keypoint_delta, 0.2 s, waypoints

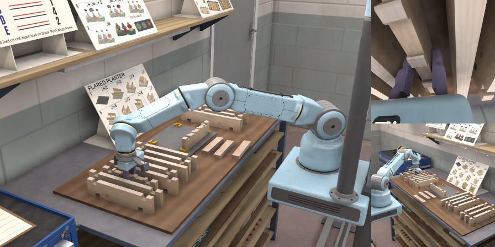R -198 748 1270, 0 100 0, -48 0 -88, 27. Base. Camera 795, 0 39 92, 100 0 0

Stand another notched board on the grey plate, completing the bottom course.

R501501500499500501499500501 B500500500
